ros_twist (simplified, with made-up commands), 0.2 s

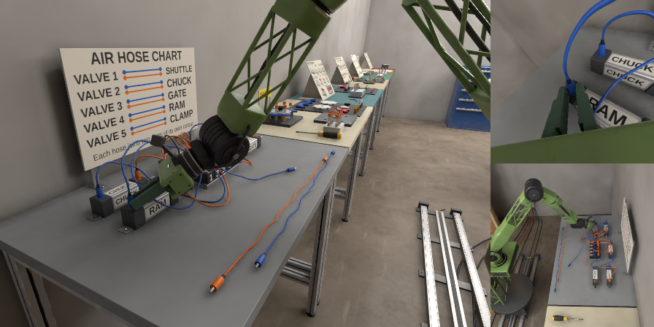R 931 316 51, 61 59 -52, 69 -72 0, 15. Base. Camera 472 703 371, 41 -83 -37, -90 -44 1

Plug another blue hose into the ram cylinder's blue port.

twist: {linear: {x: 0.000, y: 0.002, z: 0.011}, angular: {x: 0.00, y: 0.00, z: 0.00}}
gripper: {position: 0.026}
cmd_vel: {linear: {x: 0.000, y: 0.000}, angular: {z: 0.00}}
